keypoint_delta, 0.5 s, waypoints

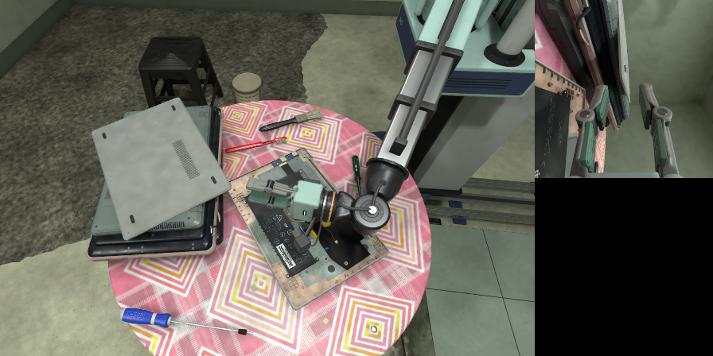R -42 525 326, -96 3 28, -2 -100 3, 35. Camera 620, -3 83 56, 100 3 0

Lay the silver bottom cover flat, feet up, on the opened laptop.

R438506517499496500499496494
